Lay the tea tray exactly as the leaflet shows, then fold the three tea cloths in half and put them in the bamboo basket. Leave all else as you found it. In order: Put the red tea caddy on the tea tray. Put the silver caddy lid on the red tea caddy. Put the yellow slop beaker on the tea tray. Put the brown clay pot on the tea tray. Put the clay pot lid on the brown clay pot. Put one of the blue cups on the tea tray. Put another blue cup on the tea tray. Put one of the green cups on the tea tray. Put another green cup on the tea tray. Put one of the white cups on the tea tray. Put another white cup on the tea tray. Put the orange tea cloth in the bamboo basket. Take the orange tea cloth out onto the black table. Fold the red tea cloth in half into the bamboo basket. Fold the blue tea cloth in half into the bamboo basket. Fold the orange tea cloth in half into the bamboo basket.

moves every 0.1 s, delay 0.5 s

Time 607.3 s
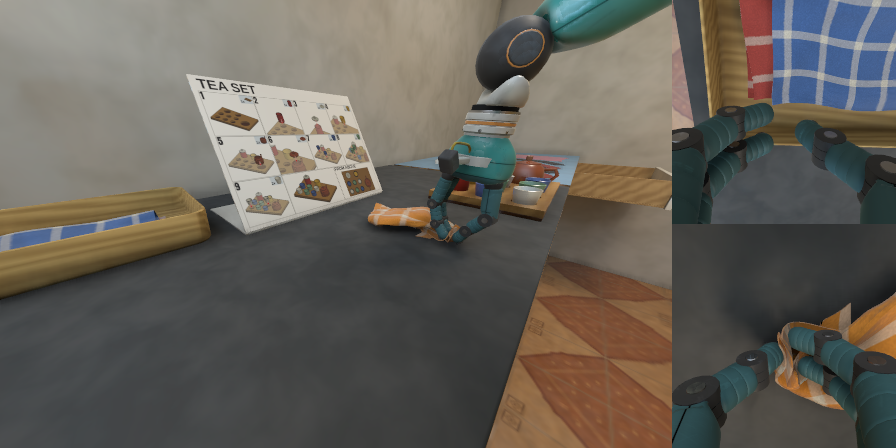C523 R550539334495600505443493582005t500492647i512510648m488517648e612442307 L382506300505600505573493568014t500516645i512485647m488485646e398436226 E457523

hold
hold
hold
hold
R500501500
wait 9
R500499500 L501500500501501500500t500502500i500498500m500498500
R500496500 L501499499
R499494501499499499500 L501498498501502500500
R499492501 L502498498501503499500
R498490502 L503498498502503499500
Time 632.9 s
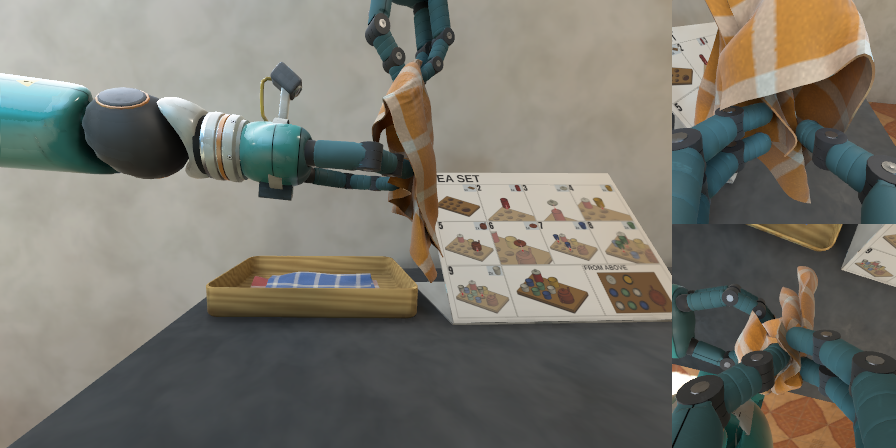C506 R524464316500600500593500536000t500496645i512510648m488513646e586421279 L519493307598510515515500401016t500517645i512484647m488484646e389481276 E500506

Lt500495500i500506500m500504500
Lt500495500i500506500m500504500
Lt500495500i500506500m500505500
Lt500494500i500506499m500505500
Lt500497499m500505500
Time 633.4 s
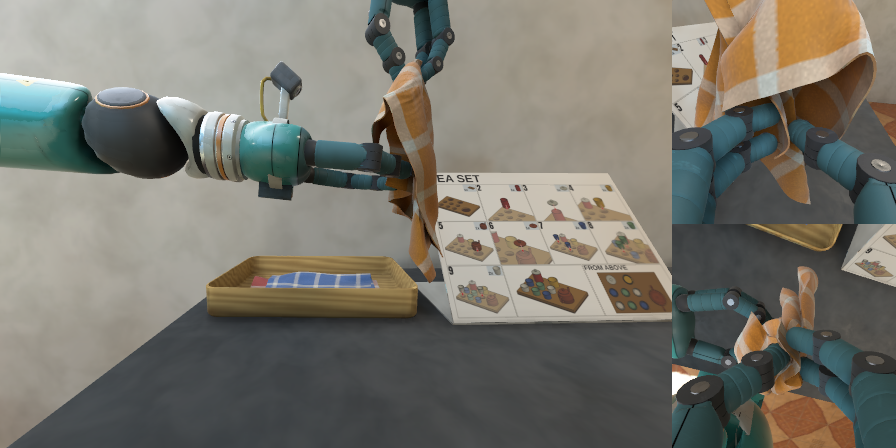C506 R524464316500600500593500536000t500496645i512510648m488513646e586421279 L519493306598510515515500401002t500509645i512491647m488489646e389481276 E500506

Lt500498498m500506499
Lt500494497i500507497m500504498
Lt500489496i500509496m500506497
Lt500484493i500512494m500508495
Lm500509495
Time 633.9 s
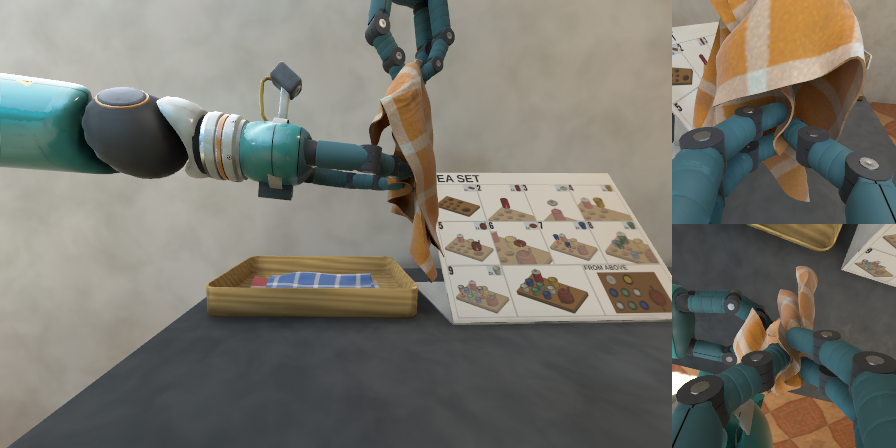C506 R524464316500600500593500536000t500496645i512510648m488513646e586421279 L519493307598510515515500401000t500506647i512494649m488493647e389481276 E500506

hold
hold
hold
hold
hold
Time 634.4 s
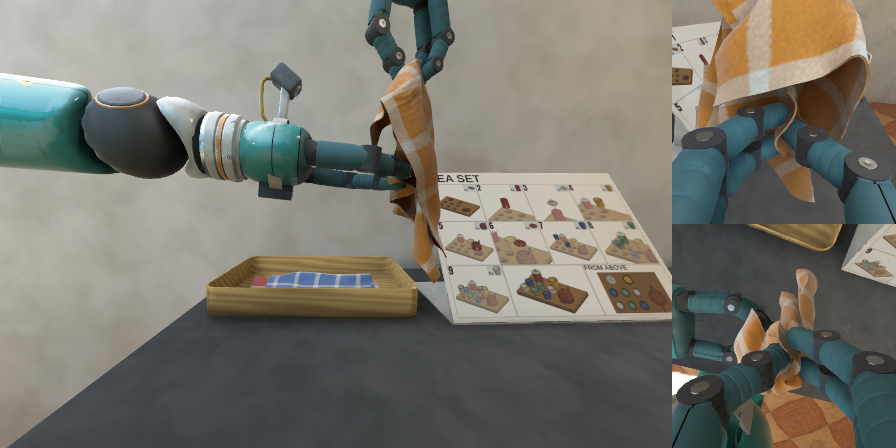C506 R524464316500600500593500536000t500496645i512510648m488513646e586421279 L519493307598510515515500401000t500505647i512495648m488494647e389481276 E500506

hold
L498500500500500501500
L496498500500500502500
L493496500499500503500
L491496500499500503500
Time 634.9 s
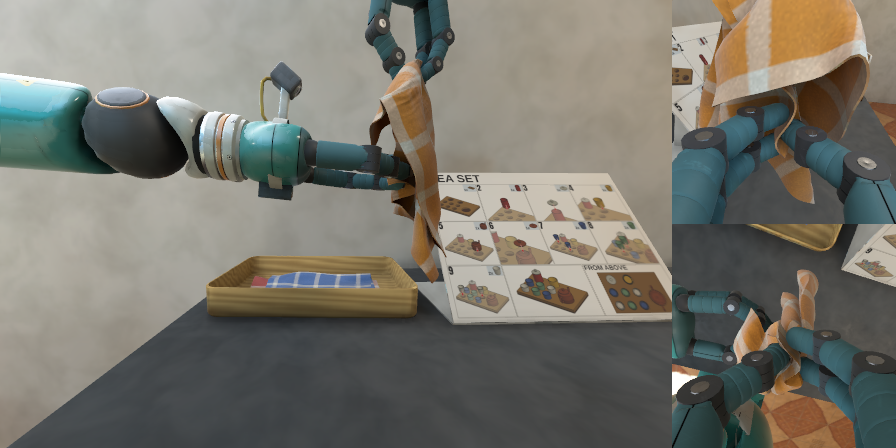C506 R524464316500600500593500536000t500496645i512510648m488513646e586421279 L519493307598510515515500401000t500505646i512495648m488494647e389481276 E500506

L490495501499500504500
L489493501499500505500
L488492501499499506500
L488492500499500507500e494473492
L489490501499500508500
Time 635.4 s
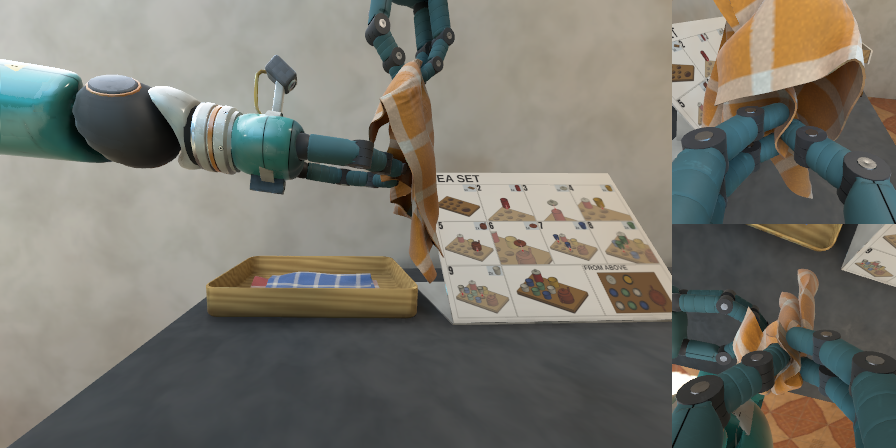C506 R524464316500600500593500536000t500496645i512510648m488513646e586421279 L516492307598514515515500401000t500505646i512495648m488494647e387477275 E500506

L490488502499500509500
L492486501499500509500
L493487501499500509500
L494488501499500509500
L495489501498500508500
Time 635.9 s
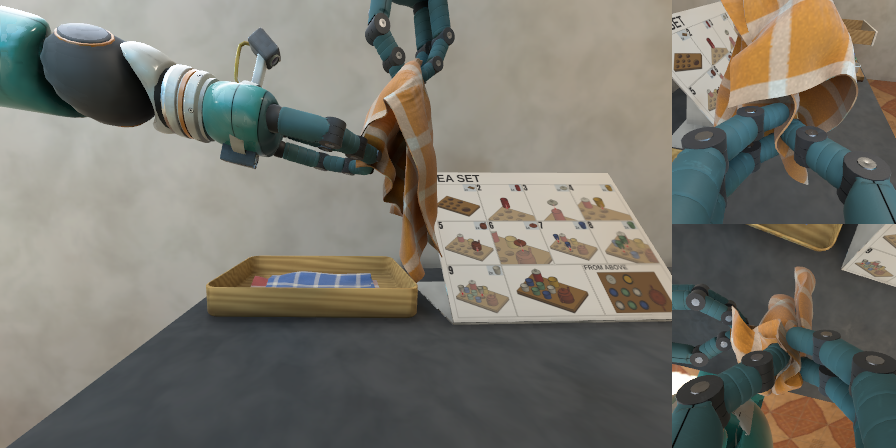C506 R524464316500600500593500536000t500496645i512510648m488513646e586421279 L509488307595527515516500401000t500505646i512495648m488494647e384463271 E500506

L495489501499500507500
L496491501499500506500
L497493501499500505500
L498495500499500504500
L499497500
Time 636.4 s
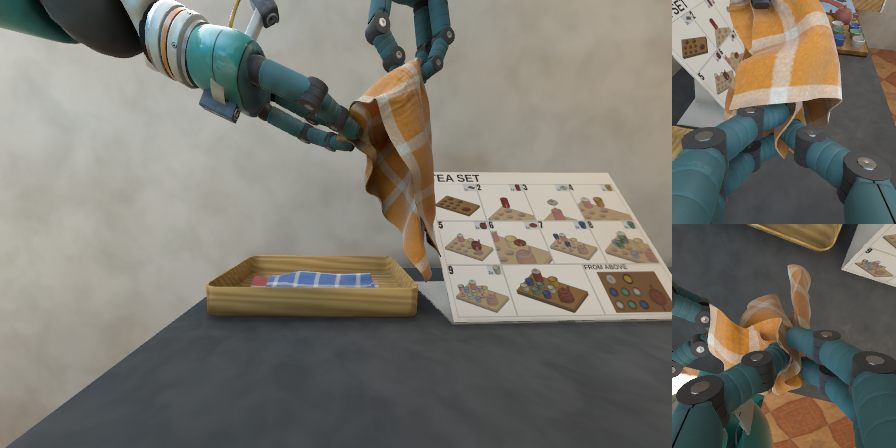C506 R524464316500600500593500536000t500496645i512510648m488513646e586421279 L506481308590542514515500401000t500505646i512495648m488495647e385451268 E500506

hold
L500500500
hold
hold
hold
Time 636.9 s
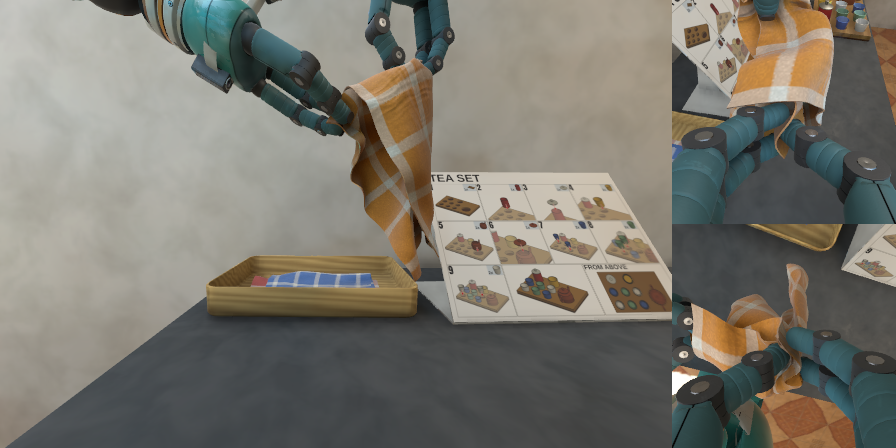C506 R524464316500600500593500536000t500496645i512510648m488513646e586421279 L504478308586550513516500401000t500505646i512495648m488495647e386447267 E500506

hold
Rt500509495i500490496m500494498
Rt500500498i500497497m500498499
Rt500489500i500506499m500504500
Rt500485500i500509499m500506500
Rt500485501i500511500m500507501
Rt500491500i500507500m500504500
Rt500497500i500503500m500502500
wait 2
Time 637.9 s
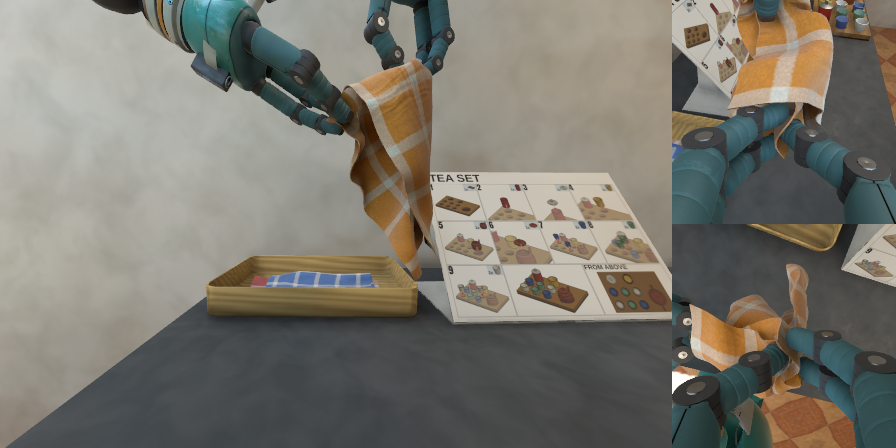C506 R524464316500600500593500536005t500491645i512511646m488514646e586421279 L504478308586550513515500401000t500505646i512495648m488495647e386447267 E500506

hold
hold
hold
hold
hold
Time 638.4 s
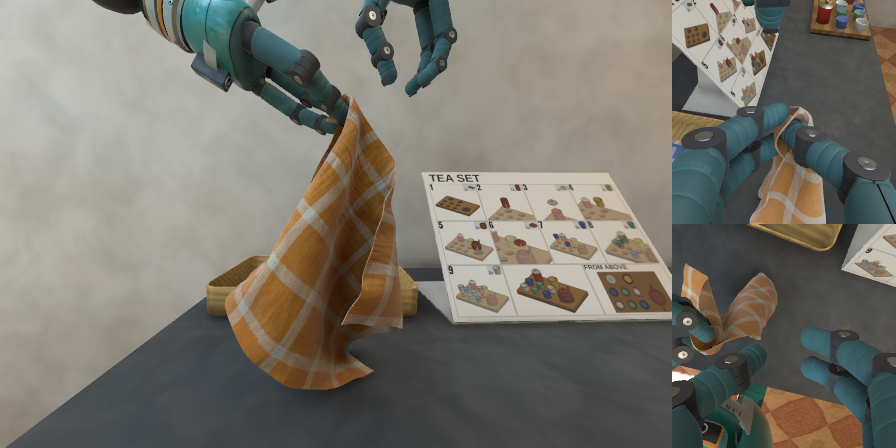C506 R524464316500600500593500536023t500479645i512519646m488519646e586421279 L504478308586550513515500401000t500505646i512495648m488495647e386447267 E500506

hold
R503500500500499500500t500501500 L498497500500500503500
R505500500500497500500t500503499i500498499m500498499 L497494501500500505500
R506500500500496500500t500503500i500497500m500498500 L496493501500500506500e505488499
R505500500500496500500t500502500i500498500 L495493501499500507500
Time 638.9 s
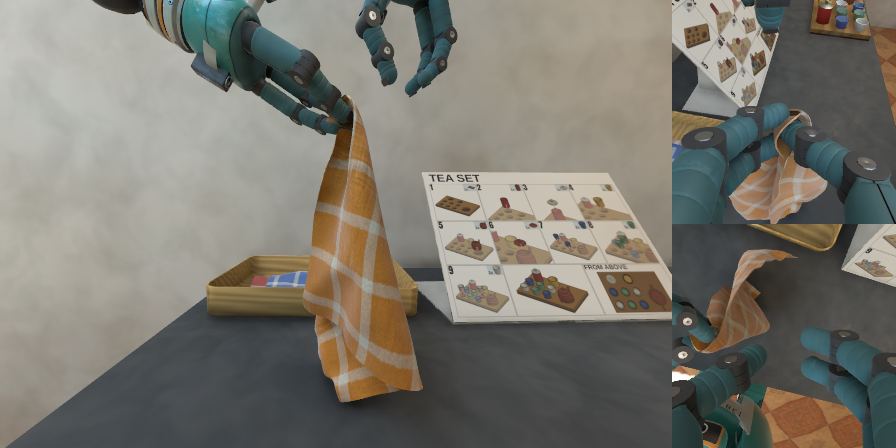C506 R524464316500600500593500536023t500479645i512519646m488519646e586421279 L504478308586550513515500401000t500505646i512495648m488495647e386447267 E500506

R505500500500495500500t500505498i500496499m500496499 L495492502499500508500
R505501501500494500500t500501500i500500501m500501500 L494492502499500508500
R505500500501494502500t500504499i500497499m500498499 L494490501499500509500
R505500499501494503500t500498501i500500501m500500501 L494490501498500509500
R506500498501494504500t500501500i500498499m500499500 L494490501498500509500
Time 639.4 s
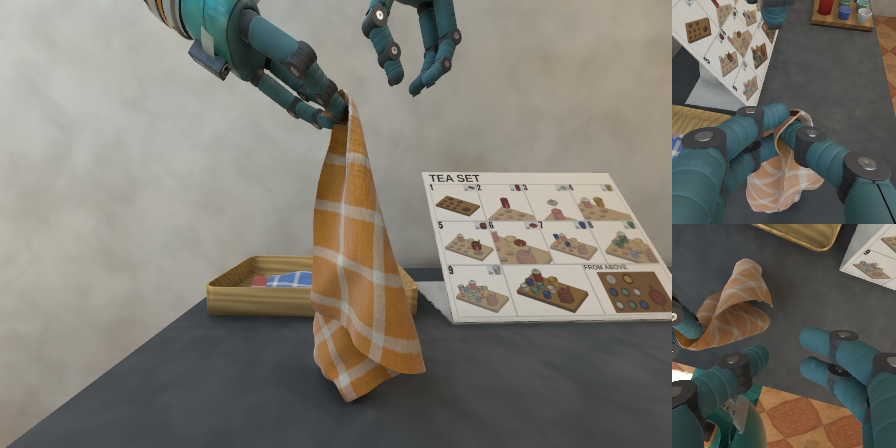C506 R526464316500600500592500540019t500482645i512518646m488518646e588421279 L502475308582556513515501401000t500505646i512495648m488495647e388443267 E500506

R506500498501494505500t500498501i500500501m500499501 L493489502499500510500m500509496
R505500498501493505500t500502500i500498500m500499500 L493489503499500511500
R505500498501493506500t500499501i500501501m500500501 L493489502498500511500
R505500498501493506500 L493488502498500511500
R505501498502493506500i500501500 L493488502499500511500
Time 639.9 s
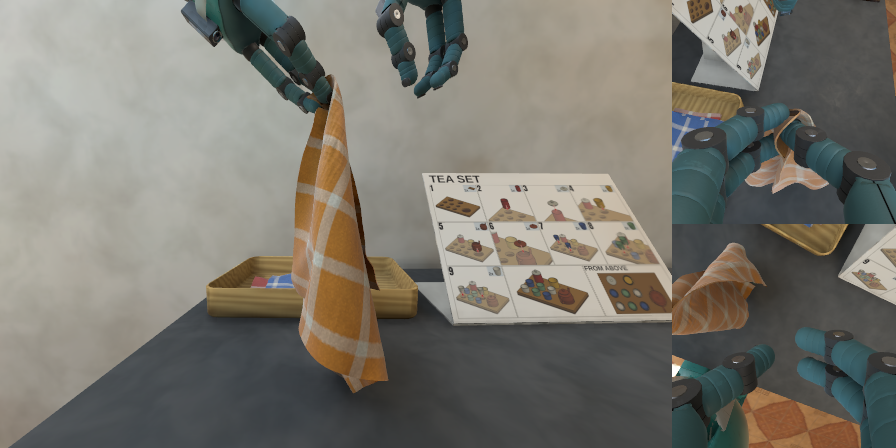C506 R528465316497600501587502550015t500484644i512516646m488517646e593424278 L499471309571569511515500401000t500505646i512495648m488495647e391438267 E500506

R505502497502492507500t500499500 L493489502499500511500e514485501
R505503497502492507500 L492488502498500511500
R504503497503492507500 L493488502498500511500
R504503497503492508500 L493488502498500511500
R504505497503492508500 L493489502499500511500
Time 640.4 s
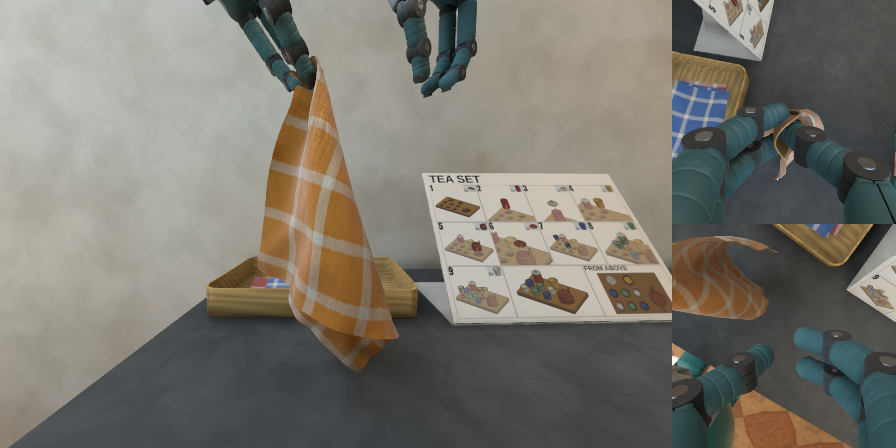C506 R531465315486599502579510561015t500484645i512516647m488516647e601427276 L494465310556583509515500401000t500505646i512495648m488495647e398431269 E500506

R504506497503492508500 L493489502499499511500
R504507497504493508500e517508489 L493490502498498511500
R503507497504493508500 L494490502497497510500
R503507497504492508500 L494490502497495510500
R503508497505492508500 L494491502498493509500
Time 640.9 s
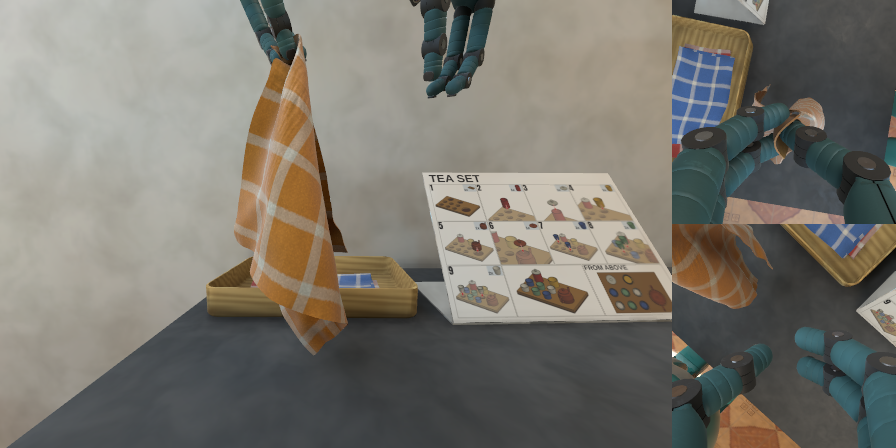C506 R533466313472596504566517573016t500483645i512516647m488516647e610432272 L490459311537593506515500401000t500505646i512495648m488495647e406424271 E500506

R503509497505493508500 L494492502498492509500
R502509497505493509500 L494491501498491508500
R501509497505493509500 L495492501498491507500
R501510496505494509500 L496493502498490507500
R500511496506494509500 L496494502498489507500e513491497
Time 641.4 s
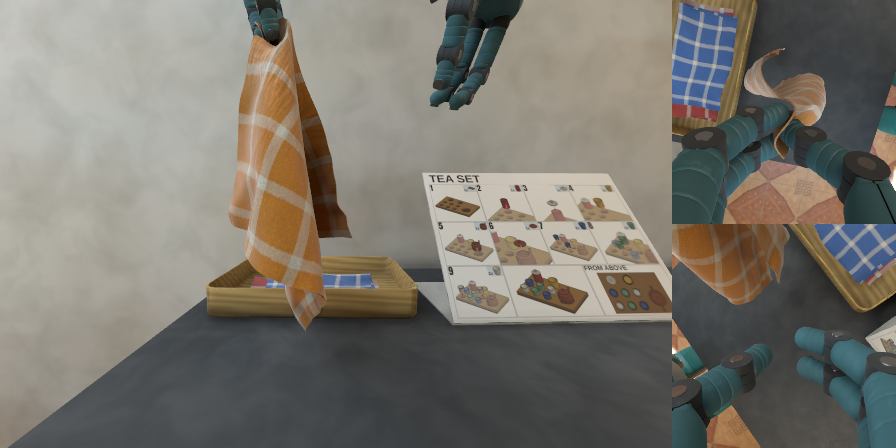C506 R534470312457590506552520583016t500483645i512516647m488516647e619438267 L485453312518598503521499402000t500505646i512495648m488495646e415418272 E500506

R500511497506494508500 L497495501499488506500
R499511497506494508500 L498497500500488503500
R498511497506495509500 L499500500500488501500
R498511496506495509500 L500500500500487500500
R498511496506495509500 L501500500500487500500
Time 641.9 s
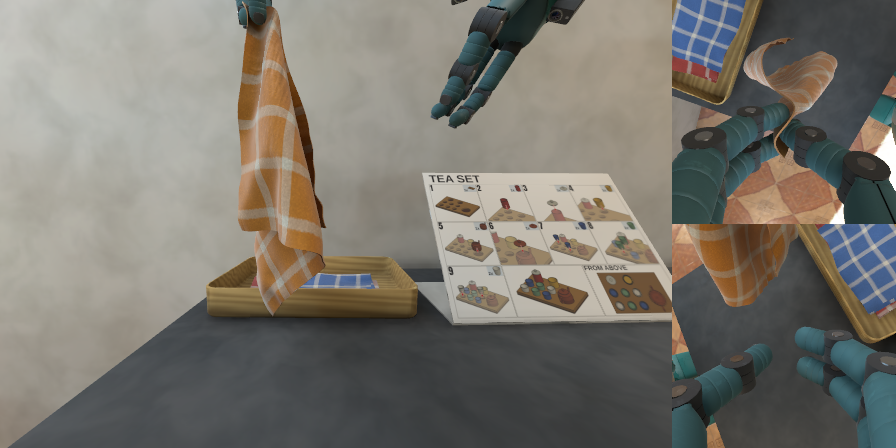C506 R535475310441581508537518591016t500483645i512516647m488516647e627444260 L482449313504600501539499408000t500505646i512495648m488495646e422414272 E500506

R497512497506496509500 L500500500500487500500
R496512497506496508500 L500500500500486500500
R496511497505496508500 L500500500500486499500
R495511497505497508500 L500500500500486499500
R495512497505497508500 L500500500500485500500e502495495
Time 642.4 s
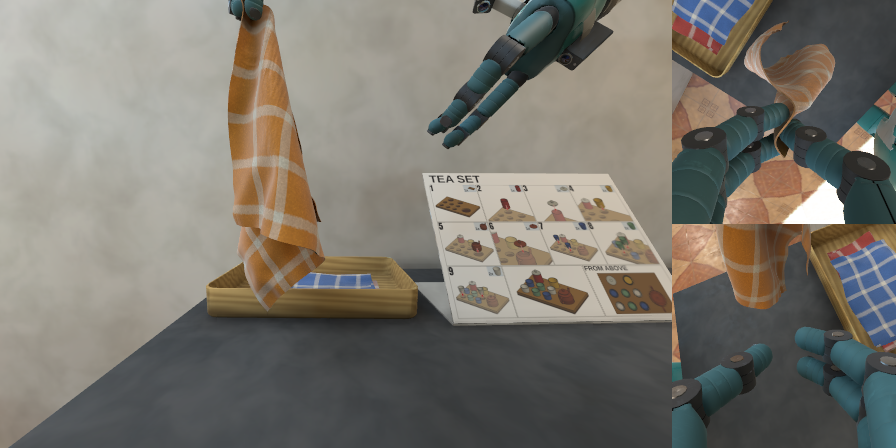C506 R534481308428569510525512596016t500483645i512516647m488516647e633449254 L481448313499600500560501420000t500505646i512495648m488495646e424413270 E500506

R495511497505497508500 L500500500500485500500
R494510496505498508500 L500499500500486500500
R494511496505498508500 L500500500500485500500
R494511497503499508500 L500500500500485500500
R493510497501500508500 L500500500500486500500
